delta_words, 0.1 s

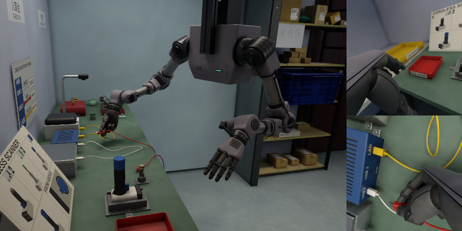R -364 478 1349, -19 35 -92, -17 91 38, 4, tips 15 36 124, 21 56 126, 5 56 125, -12 43 56, -28 41 51. L 150 429 843, -45 88 -13, 34 30 89, 96, tips 15 12 123, 26 -105 124, 5 -106 125, -16 -106 122, -40 -102 103. Base. Camera 569, 1 27 96, 100 -3 0

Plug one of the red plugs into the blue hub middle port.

R left 8 down 6 away 9 tipnear 6 cw 4 tipright 6 close 4t506533483i498478489m500484491r500500500l500500500 Lt500500500
